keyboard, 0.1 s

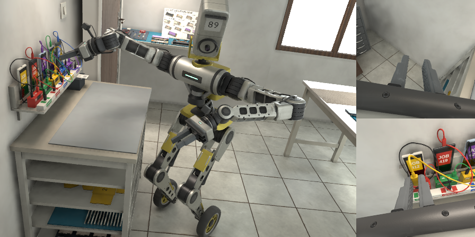R -421 414 1276, -91 42 0, -1 0 100, 11. L 71 575 958, -78 42 -46, -51 0 86, 26. Base. Camera 792, 6 45 89, 99 -13 0

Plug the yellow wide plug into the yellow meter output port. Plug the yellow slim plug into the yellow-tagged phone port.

R> x11 L> a1 B 0 0 0.5
